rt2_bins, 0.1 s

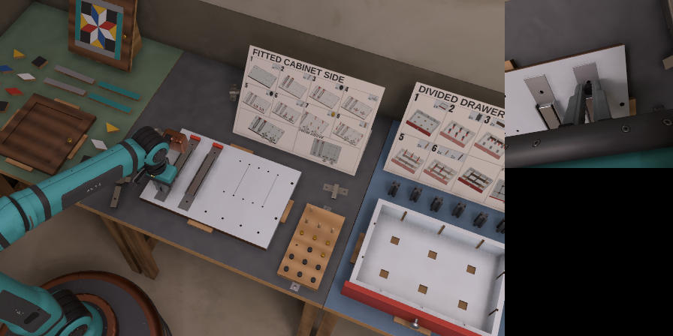R 444 -243 49, 0 0 -100, 20 98 0, 11. Camera -249 -678 1425, 51 11 -85, 21 -98 -1

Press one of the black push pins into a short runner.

0 128 128 126 128 128 128 254
